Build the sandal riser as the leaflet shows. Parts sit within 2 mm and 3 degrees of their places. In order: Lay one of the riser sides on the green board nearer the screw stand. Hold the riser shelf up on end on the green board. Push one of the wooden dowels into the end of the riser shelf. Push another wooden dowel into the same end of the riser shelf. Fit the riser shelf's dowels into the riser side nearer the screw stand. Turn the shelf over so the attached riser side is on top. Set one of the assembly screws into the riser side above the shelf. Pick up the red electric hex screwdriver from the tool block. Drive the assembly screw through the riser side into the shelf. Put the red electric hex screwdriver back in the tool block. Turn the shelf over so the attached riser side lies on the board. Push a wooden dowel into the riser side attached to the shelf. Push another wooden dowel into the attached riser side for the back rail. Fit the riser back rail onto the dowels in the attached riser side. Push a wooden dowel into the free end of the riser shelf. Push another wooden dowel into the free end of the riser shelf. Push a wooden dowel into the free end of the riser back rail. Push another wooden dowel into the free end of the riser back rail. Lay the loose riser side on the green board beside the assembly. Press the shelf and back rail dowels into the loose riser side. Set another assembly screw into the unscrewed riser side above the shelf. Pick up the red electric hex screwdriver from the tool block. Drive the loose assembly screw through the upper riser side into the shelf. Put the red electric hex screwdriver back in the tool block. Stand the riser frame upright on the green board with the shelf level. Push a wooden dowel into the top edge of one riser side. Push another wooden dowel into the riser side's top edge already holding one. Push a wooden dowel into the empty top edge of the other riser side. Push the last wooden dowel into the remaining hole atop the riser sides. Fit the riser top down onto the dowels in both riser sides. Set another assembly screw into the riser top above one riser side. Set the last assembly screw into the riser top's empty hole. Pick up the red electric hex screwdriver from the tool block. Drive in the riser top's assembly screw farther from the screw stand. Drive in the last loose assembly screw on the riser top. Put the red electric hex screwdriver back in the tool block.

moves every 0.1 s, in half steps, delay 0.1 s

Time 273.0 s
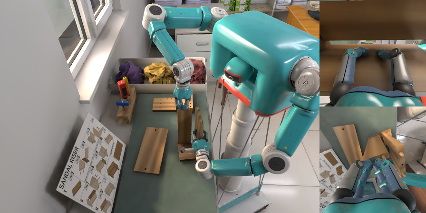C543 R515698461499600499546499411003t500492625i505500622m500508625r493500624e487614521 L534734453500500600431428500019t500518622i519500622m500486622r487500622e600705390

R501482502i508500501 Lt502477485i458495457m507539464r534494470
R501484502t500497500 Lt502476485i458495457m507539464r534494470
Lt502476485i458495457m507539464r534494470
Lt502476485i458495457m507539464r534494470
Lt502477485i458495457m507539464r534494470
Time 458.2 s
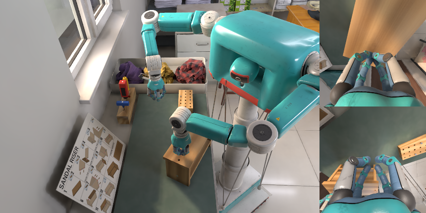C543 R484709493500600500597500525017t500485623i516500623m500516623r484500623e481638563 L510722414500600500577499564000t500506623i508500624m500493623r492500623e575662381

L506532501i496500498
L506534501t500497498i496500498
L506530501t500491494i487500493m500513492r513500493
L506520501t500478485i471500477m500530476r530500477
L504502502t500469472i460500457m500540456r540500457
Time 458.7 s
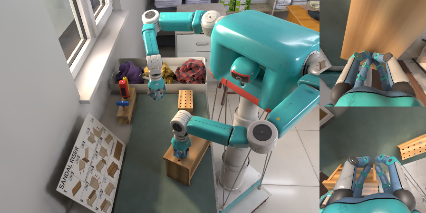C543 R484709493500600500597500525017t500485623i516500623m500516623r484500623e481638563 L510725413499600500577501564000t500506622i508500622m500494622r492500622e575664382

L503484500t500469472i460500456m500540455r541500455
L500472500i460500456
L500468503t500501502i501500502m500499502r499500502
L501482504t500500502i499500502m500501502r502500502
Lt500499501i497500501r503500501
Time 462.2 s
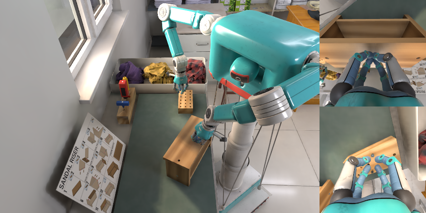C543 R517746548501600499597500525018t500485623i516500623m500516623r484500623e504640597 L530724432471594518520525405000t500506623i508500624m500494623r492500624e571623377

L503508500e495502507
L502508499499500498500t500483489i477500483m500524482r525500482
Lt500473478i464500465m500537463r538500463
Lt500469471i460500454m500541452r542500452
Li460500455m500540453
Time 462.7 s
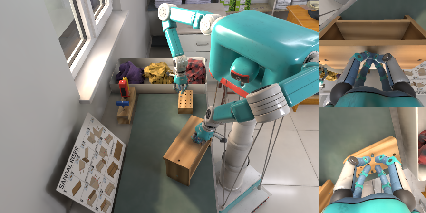C543 R518746548500600499597500525018t500485623i516500623m500516623r484500623e504640597 L530725432471594518520525405000t500504621i506500621m500496622r494500622e570622379

Lm500540454
Lt500470473i460500456r541500454
R498498501
R497500500
Lt500469473i459500456m500541454r542500453
hold
Lt500469472i459500455
Lm500541453r542500452
R500502500 Li459500454m500541452
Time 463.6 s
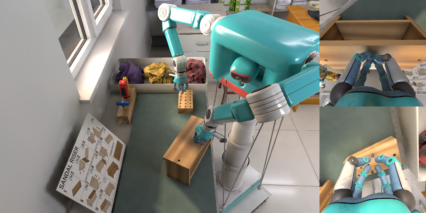C543 R517746548500600499597500525018t500485623i516500623m500516623r484500623e504640597 L530725432471594518520524405000t500503622i506500622m500496623r494500623e570622379

R500510500501500502500
R501520502
R503530500
R500532500
R500526500
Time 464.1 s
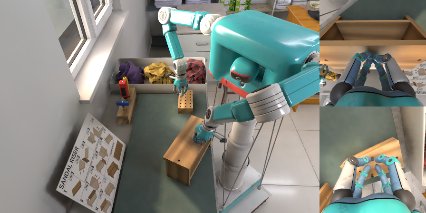C543 R518752548500600500597500525018t500485623i516500623m500516623r484500623e504644596 L530725432471594518520524405000t500503622i506500622m500496623r494500623e570622379

R500518500
R500512500
hold
R500500500
hold
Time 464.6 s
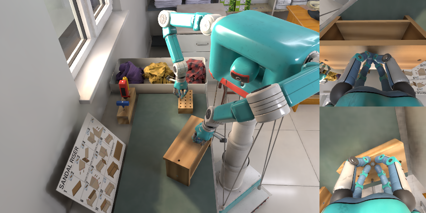C543 R517756548500600500597500525018t500485623i516500623m500516623r484500623e504649595 L530725432471594518520524405000t500503622i506500622m500496623r494500623e570622379

hold
Rt500505500i495500500m500494500r505500500
hold
Rt500505500i495500500r505500500
Rt500505500i494500500m500494500r506500500
Rt500505500i495500500m500494500r506500500
Rt500500499m500499499r502500499
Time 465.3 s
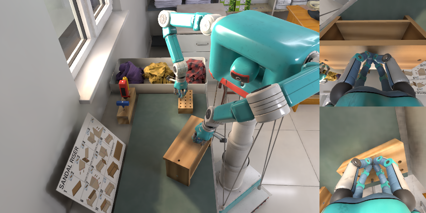C543 R517756548500600500597500525007t500490624i511500624m500510624r489500624e504649595 L530725432471594518520524405000t500503622i506500622m500496623r494500623e570622379

Rt500506496i491500495m500491494r509500495
Rt500511493i484500490m500483489r516500490
Rt500515491i480500486m500479486r520500486
Ri483500488m500482489r518500488
Rt500512493r517500489
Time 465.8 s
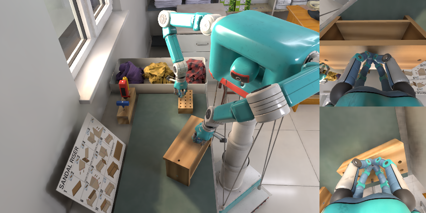C543 R517756548500600500597500525001t500492622i507500622m500507622r493500622e504649595 L530725432471594518520524405000t500503622i506500622m500496623r494500623e570622379

Ri484500489
Rm500483489
R500496500
R500486500
R500474500
R500456500
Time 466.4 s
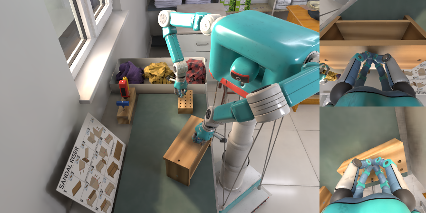C543 R517755548500600500597500525001t500492622i507500622m500507622r493500622e504648595 L530725432471594518520524405000t500503622i506500622m500496623r494500623e570622379

R496440498502500499500
R490434488
R480438470500500497500
R463446442502500493500
R451454418502500490500
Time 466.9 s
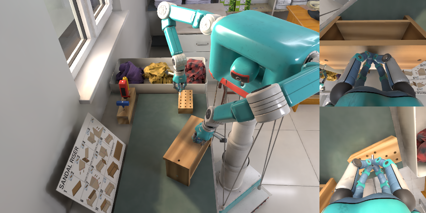C543 R515740545501600500597499525001t500492622i507500622m500507622r493500622e503637596 L530725432471594518520524405000t500503622i506500622m500496623r494500623e570622379

R446458399503502487500
R449458390503502487500
R456456383501500489500e444524422
R465456381501500489500
R471456379502502490500i484499489m500484490r517499489
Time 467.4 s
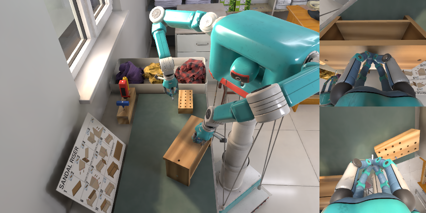C543 R503729519511599502596489525001t500492622i507500622m500507622r493500622e491641581 L530725432471594518520524405000t500503622i506500622m500496623r494500623e570622379

R477454380502502493500
R484454379501502494500
R488456378501500494500
R494458376
R500460376i484499489r517499489
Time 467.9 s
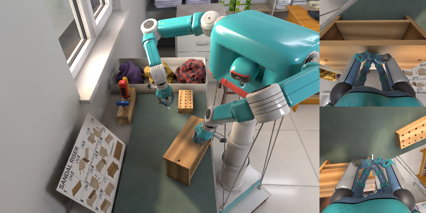C543 R497717486518598504595481524001t500493622i507500622m500507622r493500622e480647554 L530725432471594518520524405000t500503622i506500622m500496623r494500623e570622379

R504460375i484499489r517499489
R507462376i484499489r517499489
R511466375498500504500i484499489r517499489
R516472374498500507500i484499490r517499489e524486377
R518478374496500508500i484498490r517498489e534482377
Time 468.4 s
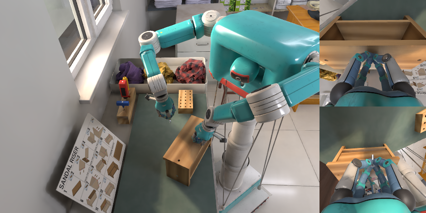C543 R498707452518598504595482524001t500493622i507500622m500507622r493500622e479647522 L530725432471594518520524405000t500503622i506500622m500496623r494500623e570622379

R521486374496500511500i484498489r517498489
R525498376497500515500i484498489r517498489
R525510382497498518500i484498489r517498489
R521526403495498517500i484498489r517498489
R514536429496500514500i484498489r517498489
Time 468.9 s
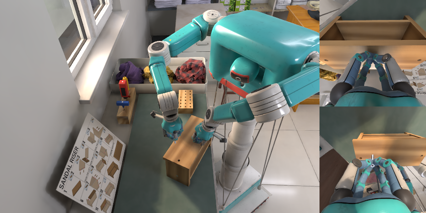C543 R504705418507600502597493525001t500493622i507500622m500507622r493500622e494645489 L530725432471594518520524405000t500503622i506500622m500496623r494500623e570622379

R507534461496500508500t500512492i484498490r517498489
R503522485i484498490r517498489
R500510497498500501500i484498490r517498489
Rt500512493i484498490r517498489
Ri484498490r517498489
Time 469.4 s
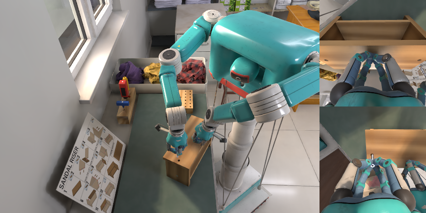C543 R506712408500600500597500526001t500493622i507500622m500507622r493500622e503648479 L530725432471594518520524405000t500503622i506500622m500496623r494500623e570622379

Ri484498490r517498489
Ri484498490r517498489
R502498499i484498490r517498489
R503498495i484498490r517498489
R505498493i484498490r517498489
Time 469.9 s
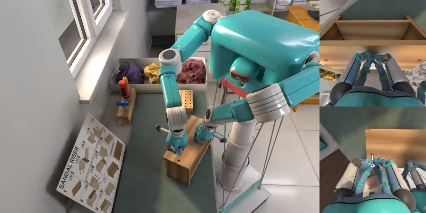C543 R506712408500600500597500526001t500493622i507500622m500507622r493500622e503648479 L530725432471594518520524405000t500503622i506500622m500496623r494500623e570622379

R506498495i484498490r517498489
Ri484498490r517498489
Ri484498490r517498489
Ri484498490r517498489
Ri484498490r517498489
Ri484497490r517498489
R500500500i484497490r517497489
R500504500i484497490m500485491r517497489
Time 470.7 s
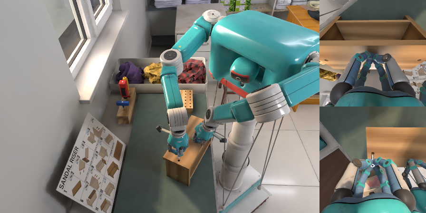C543 R507712407500600500597500526001t500493622i507500622m500507622r493500622e505648478 L530725432471594518520524405000t500503622i506500622m500496623r494500623e570622379

R503510500i484497490r517497489
R503516500498500501500i484497490r517497489
R500520500i484497490r517497489
R500520500i484497489r517497488
R501520502i484497489r517497488
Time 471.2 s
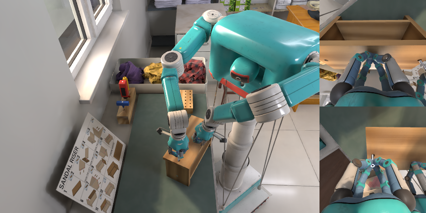C543 R507717406500600500597500526001t500493622i507500622m500507622r493500622e505650478 L530725432471594518520524405000t500503622i506500622m500496623r494500623e570622379

R501520502i484497490r517497489
R498516501i484497490r517497489
R500508500t500513492i484497490r517497489
R500502500i484497490r517497489
Ri484497490r517497489
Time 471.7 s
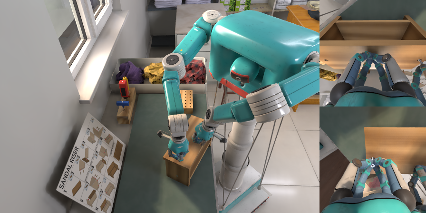C543 R507721406500600500597500525001t500493622i507500622m500507622r493500622e507652478 L530725432471594518520524405000t500503622i506500622m500496623r494500623e570622379

Ri484497490r517497489
Ri484497490r517497489
Ri484497490r517497489
R500500500i484497490r517497489
R500502500i484497490r517497489
Ri484497490r517497489
R500504503i484497490r517497489
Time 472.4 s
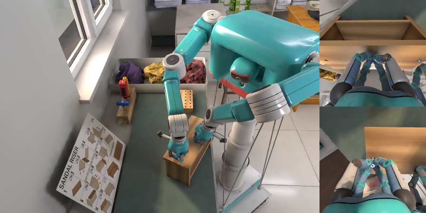C543 R507721406500600500597500525001t500493622i507500622m500507622r493500622e507653477 L530725432471594518520524405000t500503622i506500622m500496623r494500623e570622379

Ri484497490r517497489
Ri484497490r517497489
Ri484497490r517497489
Ri484497490r517497489
Rt500509495i488498493m500489494r512498493
Rt500503498i496499498m500497498r504499498
R500504500t500499500i501500500m500501500r499500500
Rt500498500i502500500m500502500r498500500
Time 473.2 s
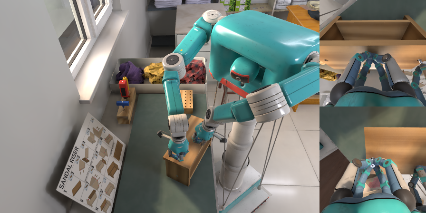C543 R507721406500600499597500526001t500492622i507500622m500507622r493500622e507653478 L530725432471594518520524405000t500503622i506500622m500496623r494500623e570622379

Rt500497500i503500500m500503500r497500500
Rt500495500i504500500m500505500r496500500
Rt500494500i506500500m500506500r494500500
Ri505500501r495500501
Rt500498501m500503501
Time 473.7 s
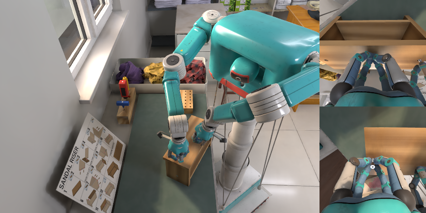C543 R507722406500600500597500526012t500487622i512500622m500512622r488500622e507653477 L530725432471594518520524405000t500503622i506500622m500496623r494500623e570622379

Rt500499501
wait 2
R501496502
R501490502
R500482503
R496466511502500496500
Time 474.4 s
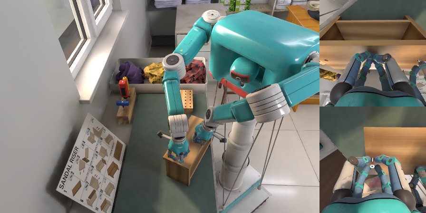C543 R507721406500600500597500525018t500484623i515500623m500515623r485500623e507653478 L530725432471594518520525405000t500503622i506500622m500496623r494500623e570622379

R493454529504500492500e462474526
R487454560504500486500
R481466590506500482500
R480486615506500482500
R483504625506500485500
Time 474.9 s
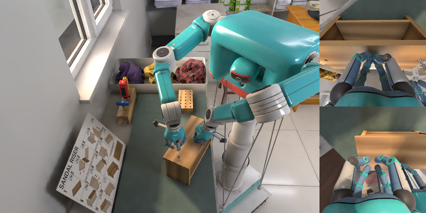C543 R505712419509600503596491525018t500484623i515500623m500515623r485500623e494649489 L530725432471594518520525405000t500503622i506500622m500496623r494500623e570622379

R491518628505500488500
R496526627505500491500e459514611
R500532627e469510613
R507536626e479512613
R513538626e487510614
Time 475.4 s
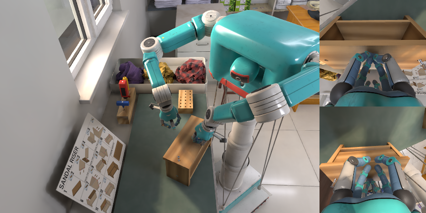C543 R502717452518598506595481525018t500484623i515500623m500515623r485500623e481652520 L530725432471594518520525405000t500503622i506500622m500496623r494500623e570622379

R516538624500500500500e496508612
R520540623498500504500e503502608
R526540623499500506500e511500605
R532538621498500507500
R537538617498500507500
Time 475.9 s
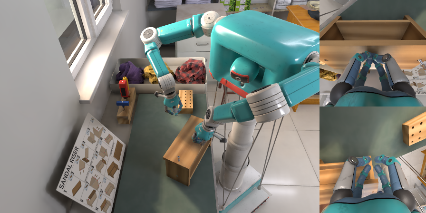C543 R507728486515599506596484524018t500484623i515500623m500515623r485500623e480654550 L530725432471594518520525405000t500503622i506500622m500496623r494500623e570622379

R544538617498498507500
R548538616496498508500
R552536615496500511500
R558534612496500511500
R562530604496500511500
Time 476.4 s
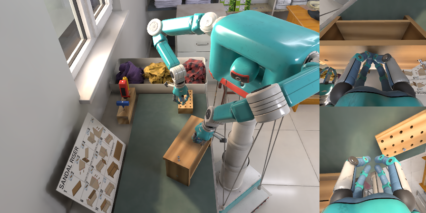C543 R518739518507600502596492525018t500484623i515500623m500515623r485500623e490653576 L530725432471594518520524405000t500503622i506500622m500496623r494500623e570622379

R558526592496500508500
R543518568498500507500
R527512543
R512504518500500503500
R504500505
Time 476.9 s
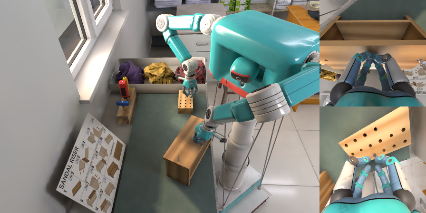C543 R531746539501600500597499525018t500484623i515500623m500515623r485500623e501652591 L530725432471594518520524405000t500503622i506500622m500496623r494500623e570622379

R500498500
hold
R500500500
R500508500
R500516500
R498526501
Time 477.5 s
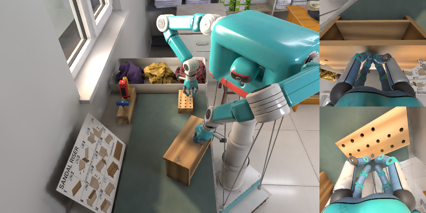C543 R532747539500600500597500525018t500484623i515500623m500515623r485500623e501653592 L530725432471594518520524405000t500503622i506500622m500496623r494500623e570622379

R498532501
R500530500
R500522500
R500514500
R500508500
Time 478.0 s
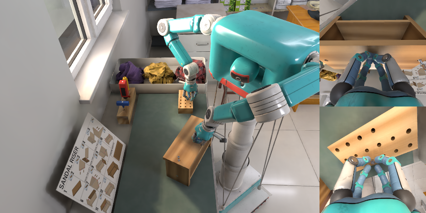C543 R532755539500600500597500525018t500484623i515500623m500515623r485500623e502658590 L530725432471594518520524405000t500503622i506500622m500496623r494500623e570622379

hold
hold
Rt500501500m500499500r501500500
Rt500505500i495500500m500495500r505500500
hold
Rt500505500m500494500r505500500
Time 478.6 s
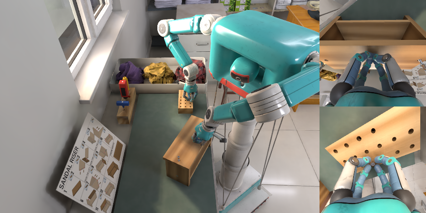C543 R532756539500600500597500525013t500487623i514500623m500513623r487500623e502659590 L530725432471594518520524405000t500503622i506500622m500496623r494500623e570622379

Rt500505500i495500500m500494500r505500500
Rt500505500i495500500m500494500r505500500
R498500501500498500500t500503498i496500498m500495497r505500498
Rt500508495i489500493m500488493r512500493
R500500500t500513491i482500487m500482487r518500487
